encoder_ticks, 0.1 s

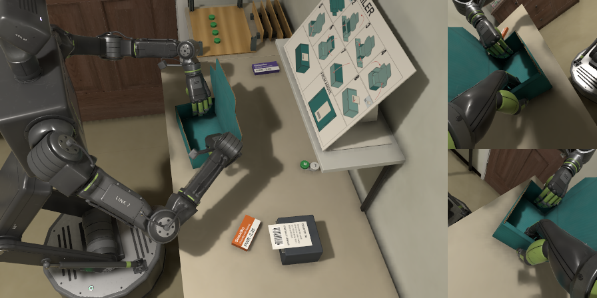R joints 40 29 -39 88 75 -82 -52, 471 -109 30, -1 -1 -100, 3 100 -1, 6, tips 14 38 123, 20 59 124, 4 59 124, -12 60 121, -28 59 109. L joints 44 32 -43 85 81 -80 -56, 478 123 33, -1 0 -100, 0 100 0, 6, tips 16 -42 122, 22 -62 124, 4 -63 124, -12 -64 121, -27 -65 109. Torso joints 397. Base. Camera 205 -891 1184, 22 56 -80, 94 -33 2
2506,2373,1602,3049,2901,1111,1451,6,14,38,123,20,59,124,4,59,124,-12,60,121,-28,59,109,2547,2408,1553,3018,2967,1136,1411,6,16,-42,122,22,-62,124,4,-63,124,-12,-64,121,-27,-65,109,397,0,0,2048

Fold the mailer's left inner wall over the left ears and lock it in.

2507,2374,1602,3054,2900,1110,1457,13,14,34,123,19,64,124,4,64,124,-12,65,121,-28,62,109,2547,2410,1553,3024,2965,1134,1417,13,16,-38,122,23,-67,124,4,-68,124,-12,-69,121,-27,-71,109,397,0,0,2048
